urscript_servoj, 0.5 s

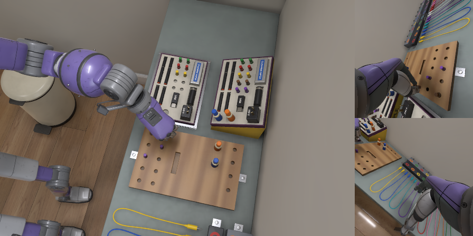R joints 24 33 -12 144 21 -103 33, 362 -192 130, -10 0 -99, 99 0 -10, 96, tips 15 -12 123, 21 106 124, 4 106 125, -13 107 122. L joints 35 28 -16 109 32 -69 -29, 505 186 52, 23 21 -95, -68 73 0, 0, tips 15 -37 125, 16 -56 126, 7 -44 68, -10 -41 60. Torso joints 449. Base. Camera 572 -119 914, -4 37 -93, 100 7 -2
servoj([0.4209, 0.5698, -0.2039, 2.5113, 0.3652, -1.8038, 0.5819]) # right
rq_move(0) # right
set_thumb([0.015, -0.012, 0.123]) # right
set_index([0.021, 0.106, 0.124]) # right
set_middle([0.004, 0.106, 0.125]) # right
set_ring([-0.013, 0.107, 0.122]) # right
servoj([0.6027, 0.4843, -0.2773, 1.9060, 0.5595, -1.2022, -0.5072]) # left
rq_move(255) # left
set_thumb([0.015, -0.037, 0.125]) # left
set_index([0.016, -0.056, 0.126]) # left
set_middle([0.007, -0.044, 0.068]) # left
set_ring([-0.010, -0.041, 0.060]) # left
set_torso([0.449])
set_base([0.000, 0.000, 0.0000])

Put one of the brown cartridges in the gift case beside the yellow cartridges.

servoj([0.4211, 0.5697, -0.2052, 2.5105, 0.3640, -1.8040, 0.5819]) # right
servoj([0.6809, 0.6401, -0.1086, 1.6080, 0.9290, -1.1810, -0.7438]) # left
set_thumb([0.015, -0.043, 0.122]) # left
set_index([0.017, -0.049, 0.124]) # left
